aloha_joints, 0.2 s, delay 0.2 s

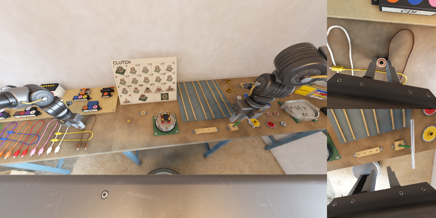R joints 120 54 -123 135 -72 6 -19, 385 -344 193, 0 0 -100, 12 -99 0, 30. L joints 91 65 -124 93 -58 -1 -66, 438 529 14, 0 0 -100, -4 -100 0, 27. Torso joints 758. Base. Head 0 54. Camera 123 0 639, 58 0 -81, 0 -100 0
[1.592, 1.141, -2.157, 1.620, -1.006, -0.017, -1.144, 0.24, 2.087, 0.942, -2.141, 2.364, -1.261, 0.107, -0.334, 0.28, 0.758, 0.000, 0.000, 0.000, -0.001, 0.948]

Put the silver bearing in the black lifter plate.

[1.695, 1.137, -2.095, 1.795, -1.157, -0.038, -0.968, 0.16, 2.087, 0.942, -2.141, 2.361, -1.261, 0.108, -0.337, 0.28, 0.758, 0.000, 0.000, 0.000, -0.001, 0.948]
